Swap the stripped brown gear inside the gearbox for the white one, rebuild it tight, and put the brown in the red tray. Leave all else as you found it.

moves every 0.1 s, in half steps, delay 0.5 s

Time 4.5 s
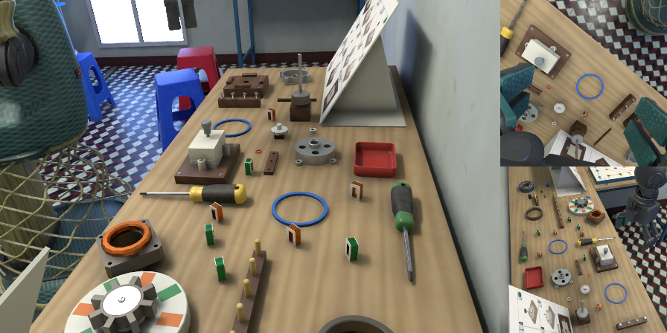C530 R464538462501600500483501599112e364434511

hold
R501500494
R503500483
R509506464500502500500e528508499
R514514442500506500500e556516515
R518534430500512500500e585526529
R515556431500522500500e600536535
R513570443497528501500e591538518
R510576462497530501500e571532500
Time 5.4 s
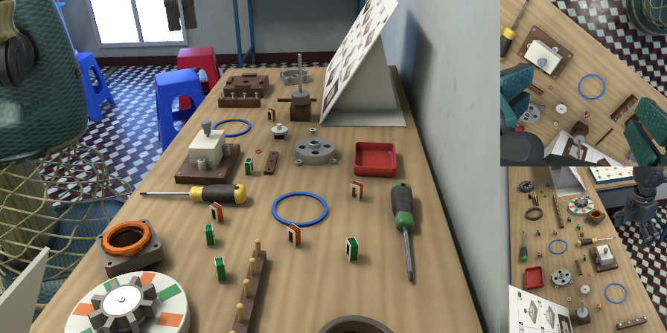C530 R464539458501600500484500599112e367435511

R503572474500528500500e554524493
R502560480500524500500
R502542488498518499500
R501526494498510499500
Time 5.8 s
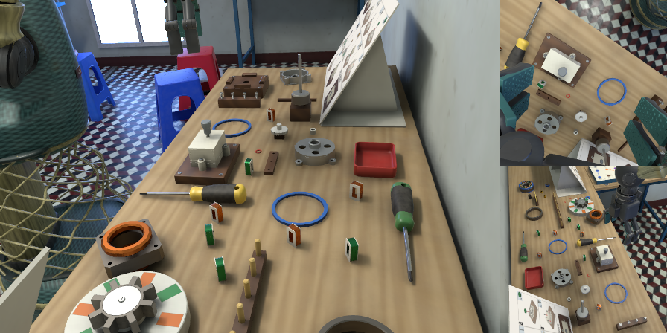C530 R468550444500600500498500600112e386442515

R499512497500506500500
R500504500500502500500
hold
hold
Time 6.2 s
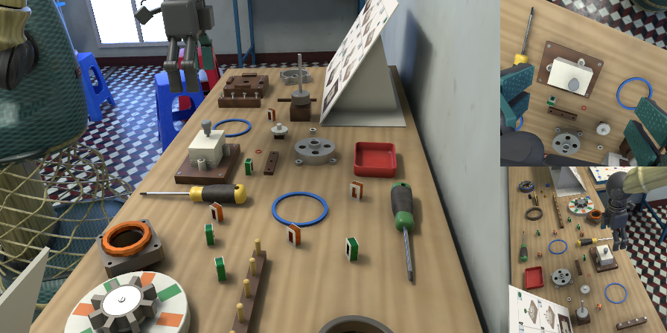C530 R469563440500600500516500599112e396446513

hold
hold
R504508497500500500460
R507518492500500500460
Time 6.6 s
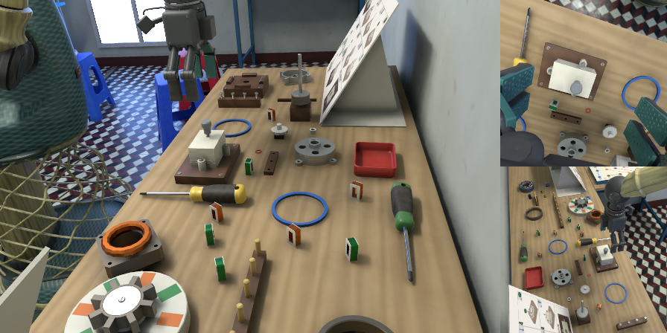C530 R469565439500600500518500598112e397447513

R512538486498500499460
R515552485499502497460
R510554490501502498462
R503548495500500500500
R500534500
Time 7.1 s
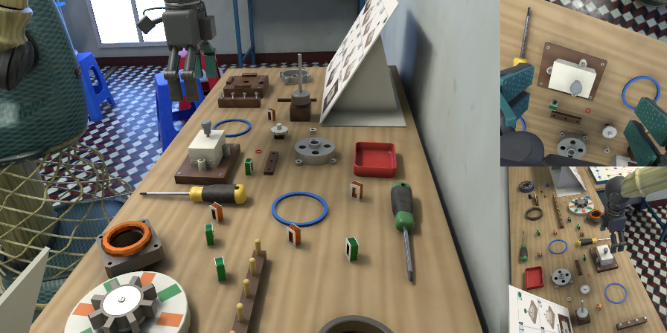C530 R470566439500600500518500598107e398448512

R499520502
R499508502
hold
hold
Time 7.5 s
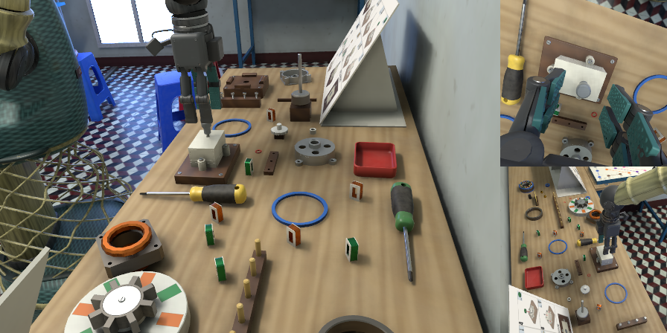C530 R472576436501600500519499598036e404451506

R499498502500500500473
Re503502506
R500500500
hold
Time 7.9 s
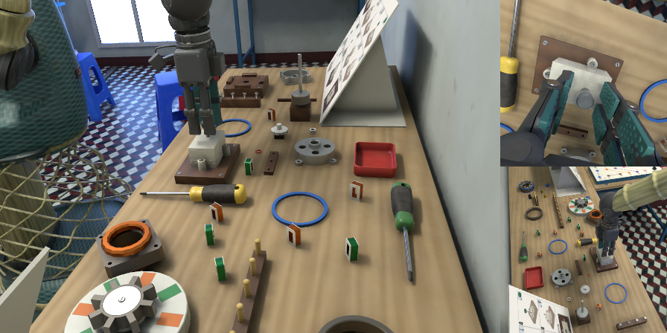C530 R472580436501600500519500598036e405452506

hold
hold
R500492500
R500484500
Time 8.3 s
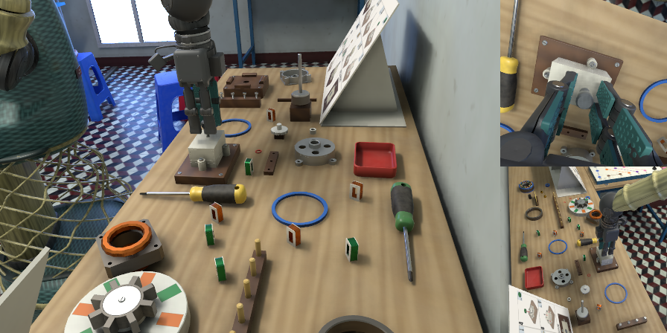C530 R472580436501600500519500598016e406452506

R499472502
R501466503
R510468510
R521474523
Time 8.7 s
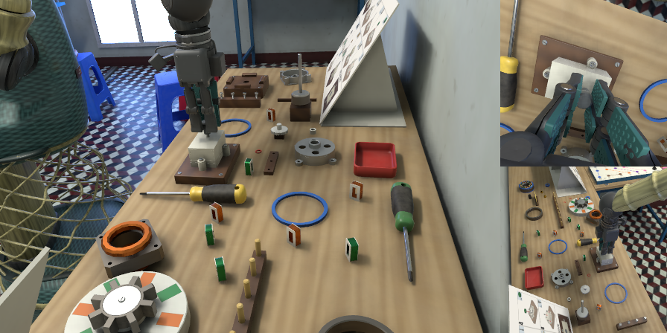C530 R472580436501600500519500598015e405452506

R538484542
R555496558e521516541
R563510567e530524544
R564522565e534526537
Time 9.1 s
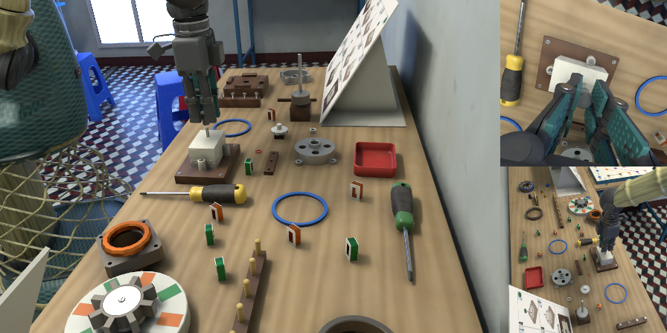C530 R473574437501600500519500598015e403450508

R551542553e537526520
R534566537e538528505
R517580519e536530493
R506578506e534528484
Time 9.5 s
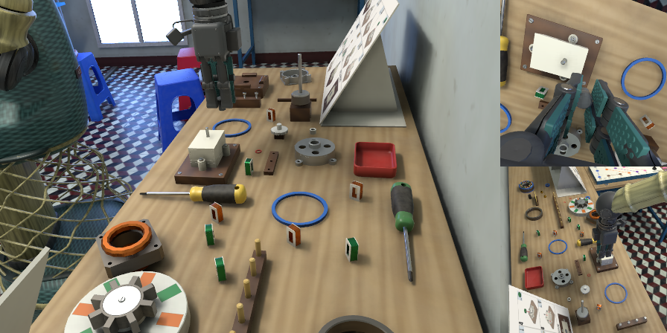C530 R484573448500600500519500598015e407454517

R500564500
R500546500
R499532502
R499520502
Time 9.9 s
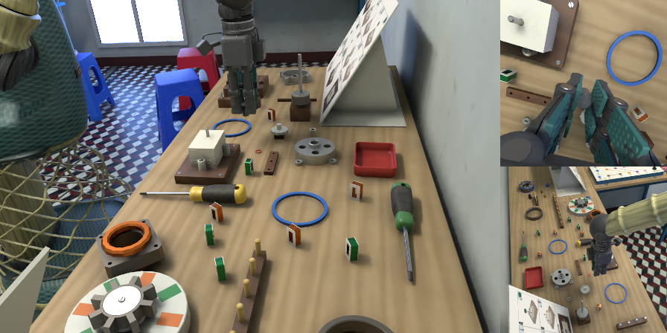C530 R492585457500600500519500598015e415460519

R498508499
R498502499
hold
hold
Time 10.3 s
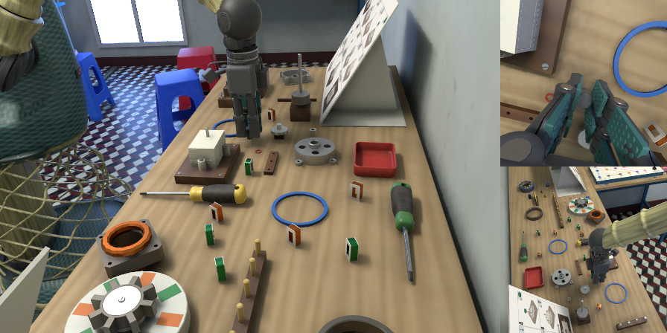C530 R492596457501600500519500598015e420464516

R500500500500500500519
hold
hold
hold
hold
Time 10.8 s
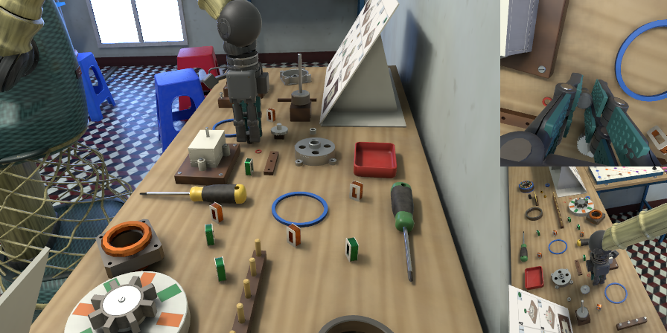C530 R492598457501600500519500598015e421464516

hold
R499492502
R499480502
R499462502
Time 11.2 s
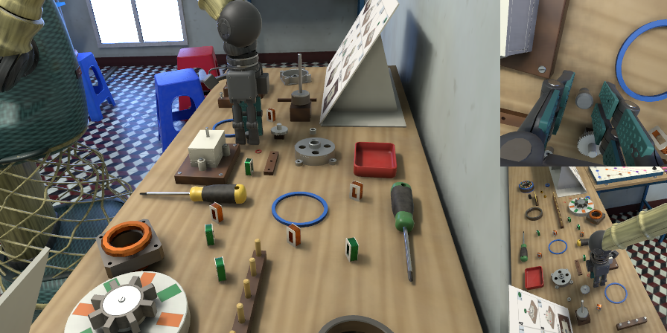C530 R492598457501600500519500598034e421464516

R500444500
R499440497500506500530e479484521
R497452489500518500500
R496472479500536500500
R493490467500554500500
R490498456499572502500
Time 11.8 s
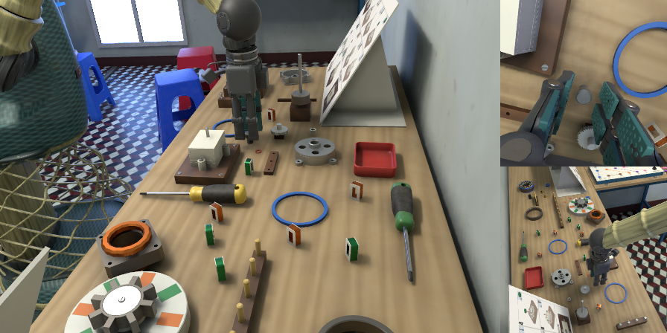C530 R492592457501600500519500598034e417461517

R489500450499584502500e538538526
R489500446499588502500e541542525
R487500445498590499500e540542518
R487500445498592499500e540542511
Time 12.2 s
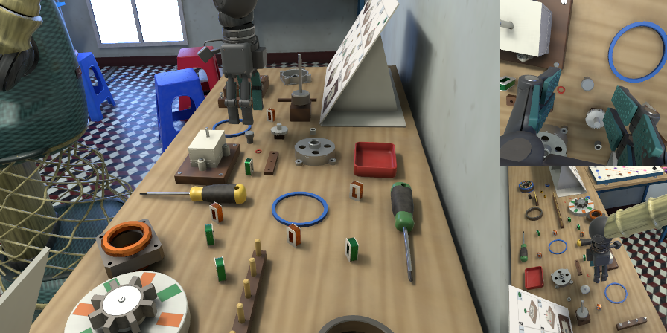C530 R491583454501600500538500593064e417462521

R487500445500590500500e540544506
R489500446499590502500
R487500445499592502500
R487500445498592499500
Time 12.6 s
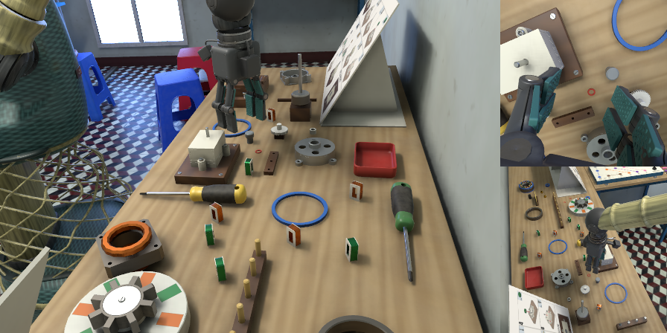C530 R489583443500600500585500553064e425470526

R487498445498590499500e538546489
R487500445500590500500e539550487
R489500446500590500500e537548484
R487500445498590499500e532544479
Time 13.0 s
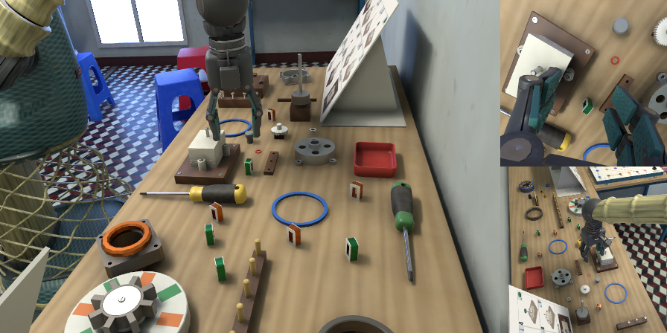C530 R487583431500600500599500487064e434479526

R486498447498590499500e530542475
R489500450500584500500e528542474
R492500457500574500500
R493500464499560502500
